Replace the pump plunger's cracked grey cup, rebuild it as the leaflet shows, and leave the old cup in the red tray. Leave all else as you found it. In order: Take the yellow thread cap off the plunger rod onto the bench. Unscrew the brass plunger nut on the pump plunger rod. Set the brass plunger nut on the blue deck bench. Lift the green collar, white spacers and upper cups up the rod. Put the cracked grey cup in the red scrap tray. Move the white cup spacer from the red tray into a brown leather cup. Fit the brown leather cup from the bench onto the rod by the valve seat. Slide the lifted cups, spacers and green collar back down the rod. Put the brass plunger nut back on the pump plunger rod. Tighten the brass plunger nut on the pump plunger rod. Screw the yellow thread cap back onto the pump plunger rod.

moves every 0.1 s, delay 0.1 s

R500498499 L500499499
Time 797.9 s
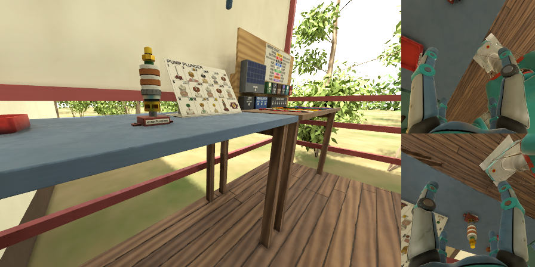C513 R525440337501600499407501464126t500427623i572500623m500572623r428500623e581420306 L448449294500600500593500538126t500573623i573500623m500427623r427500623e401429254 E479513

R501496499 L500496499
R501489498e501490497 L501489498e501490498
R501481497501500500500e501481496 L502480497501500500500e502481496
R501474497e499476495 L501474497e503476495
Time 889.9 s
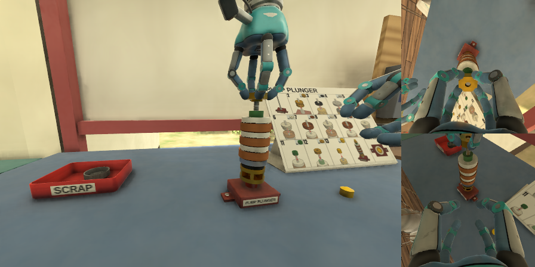C509 R560505299434566536575553540043t500472623i528500623m500528623r471500623e644461226 L526493316500600500400500509027t500518622i518500622m500477622r478500622e460430289 E508510

L500505499500522500500i472503482m503529483r530503482
L500501499500544501500i472503482m503529483r530503482
L500501498499554501500i472503482m503529483r530503482
L500501498499556501500i472503482m503529483r530503482
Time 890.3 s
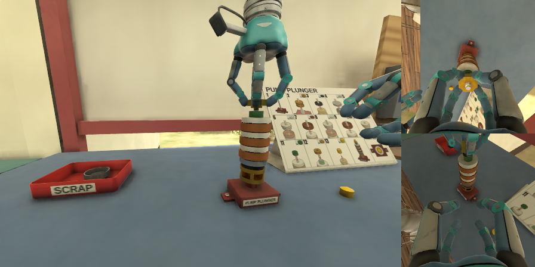C509 R560505299434566537575553540043t500472623i528500623m500528623r471500623e644461226 L526495317500600500413500549027t500518622i518500622m500477622r478500622e459433292 E508510

L500501497500557501500i472503482m503529483r530504482
L500501496500557501500i472504482m503529483r530504482
L500501496499556501500t501481489i472504482m503528483r530504482
L500501495499556501500t501481489i472504482m503528484r530504482
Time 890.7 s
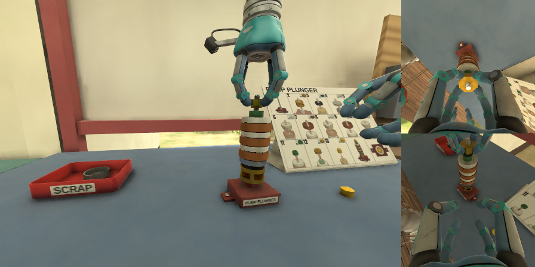C510 R560505299434566536575553540043t500472623i528500623m500528623r471500623e644461226 L526495317500600501476499597027t500518622i518500622m500478622r477500622e457438295 E508510

L500501494499557501500t501481489i472504482m503528484r530504482
L499501494499557501500t501482490i472504482m503528484r530504483e500508505
R500498498 L499501493499557501500i472504482m503527485r529504483
L498501493500557502500t501481489i472504481m503527484r529504482
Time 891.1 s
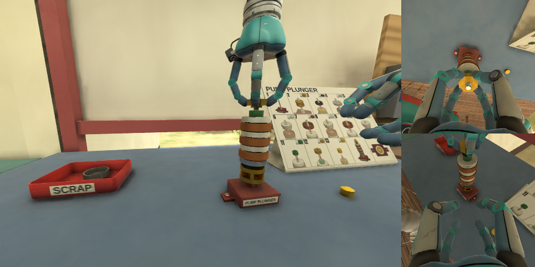C510 R560505299434566536575553540043t500472623i528500623m500528623r471500623e644461226 L526495317501600501563499578027t500519622i518500622m500478622r478500622e456441297 E508510

L498501493499557502500t501480489i472504482m503527485r529504483
L497501493499556502500t501480489i472504482m503527485r529504483
L497501493499557501500t501481490i472504483m503526485r528504484
L496501493499557501500i472504483m503526485r528505484
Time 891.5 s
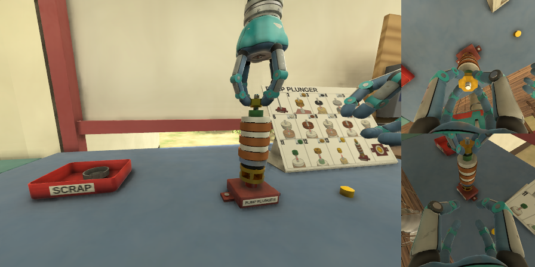C510 R560505299434566536575553540043t500472623i528500623m500528623r471500623e644461226 L526495317501600501600499507027t500519622i519500622m500478622r478500622e456445299 E508510

L496501494499557502500t500480489i471500482m500528484r529500483
L496501494499557502500
L495501495499556502500
L495501495499556502500
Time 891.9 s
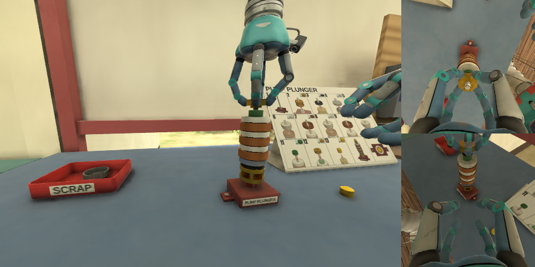C510 R560505299434566536575553540043t500472623i528500623m500528623r471500623e644461226 L526495317501600500573499431027t500518622i519500622m500478622r479500622e456449300 E508510

L495501496500557502500
L495501496500557501500
L495501497499556501500
L496501497499556502500
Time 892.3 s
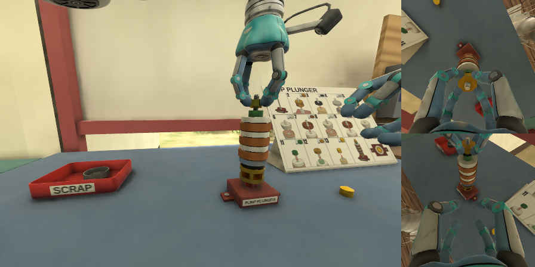C509 R560505299434566536575553540043t500472623i528500623m500528623r471500623e644461226 L526495317501600501509500400027t500517622i519500622m500477622r479500622e456452301 E508510

L496501498500556502500
L497501498500556501500
L497501498499556501500
L498501498499553501500t500486492i478500487m500524488r524500488
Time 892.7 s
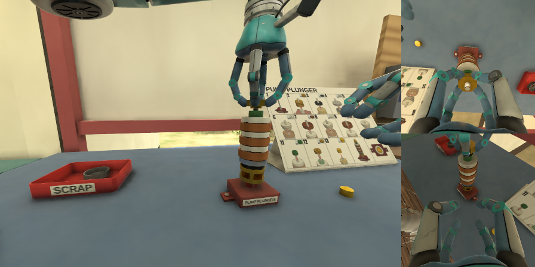C509 R560504299434566536575553540043t500472623i528500623m500528623r471500623e644461226 L526495316501600500433501425027t500517622i518500622m500477622r478500622e457455302 E508510

L499501498500533501500t500495498i492500497m500509497r509500497
L499501498500512501500t500501500i501500500m500499500r500500499
Lt500502500i502500500m500498500r499500500
Lt500503500i503500500m500498500r498500500
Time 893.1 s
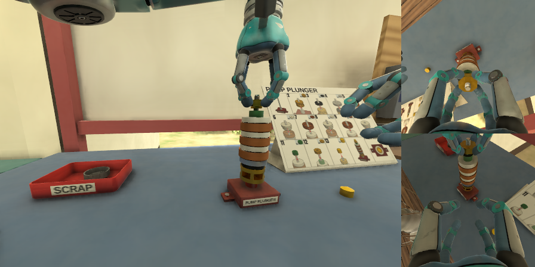C509 R560504299434566536575553540043t500472623i528500623m500528623r471500623e644461226 L526495316500600500410500457030t500519622i520500623m500475623r476500623e457456302 E508510

Lt500504500i504500500m500497500r497500500
Lt500506500i507500500m500496500r496500500
Lt500506500m500496500r496500500
L500498499500496500500m500499500r499500500
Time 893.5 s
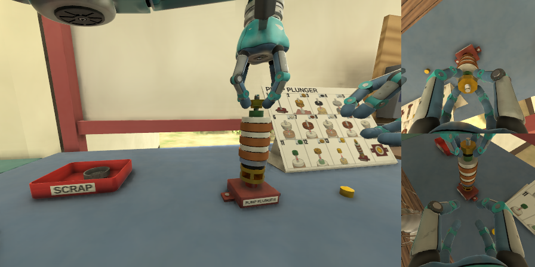C509 R560504299434566536575553540043t500472623i528500623m500528623r471500623e644461226 L526495316500600500410500457039t500524622i525500622m500471623r472500623e457456302 E508510

L500498500500477500500t500502501i502500501m500502501
L500498500501456499500t500501501e500493499
L500498500501446499500m500502500
L500498499500444500500
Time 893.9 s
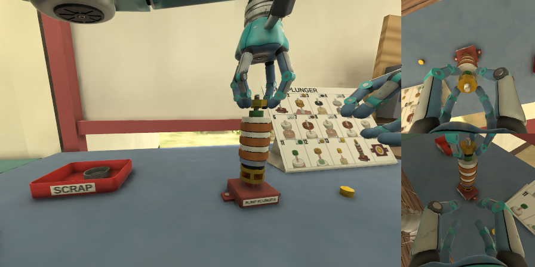C509 R560504299434566536575553540043t500472623i528500623m500528623r471500623e644461226 L526495316500600500436500423042t500527623i528500623m500472624r472500623e457454302 E508510

L501498499500444500500
L501499500500444499500
L500499500501444499500
L500498500501444500500
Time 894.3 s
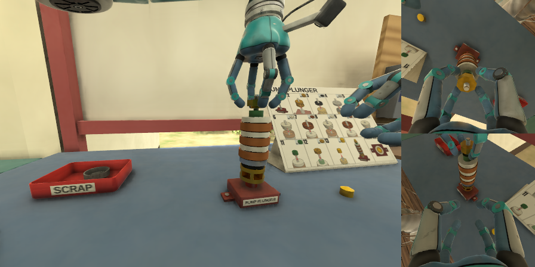C509 R560504299434566536575553540043t500472623i528500623m500528623r471500623e644461226 L526495317500600500515500401041t500528623i528500623m500473623r472500623e457451301 E508510

L500498499500444500500
L500498500500443499500e501490497
L500499500501443500500
L500498500501444500500
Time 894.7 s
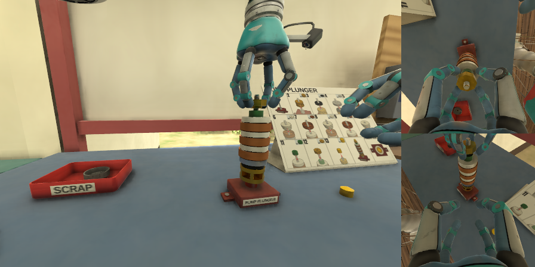C509 R560504299434566536575553540043t500472623i528500623m500528623r471500623e644461226 L526495317500600500583500444041t500528623i528500623m500473623r472500623e457448300 E508510

L500498499500444499500
L500498500500443499500
L500499499501443500500
L500498499501444500500
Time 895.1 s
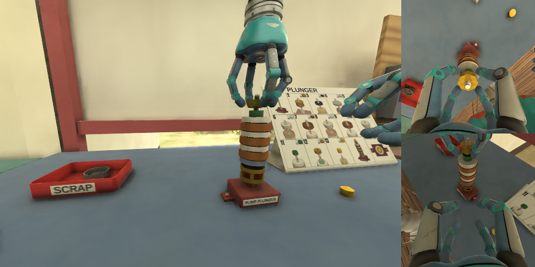C509 R560504299434566536575553540043t500472623i528500623m500528623r471500623e644461226 L526495317500600500594500535041t500528623i528500623m500473623r472500623e457445298 E508510

L500498499500444499500
L499498500500444499500
L500498499501444500500
L500498499501444500500e503488493
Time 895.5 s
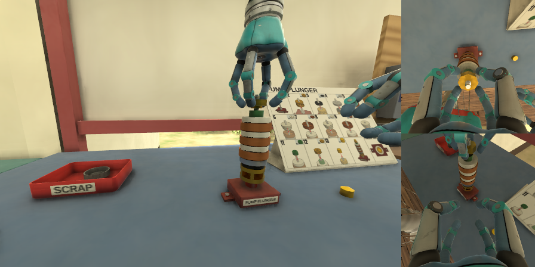C509 R560504299434566536575553540043t500472623i528500623m500528623r471500623e644461226 L526495317500600500547500588041t500528623i528500623m500473623r472500623e458441297 E508510

L500499499500444499500
L499498499500444499500
L500498499500444500500
L500498500500443500500t500496500i495500500m500504500r503500500
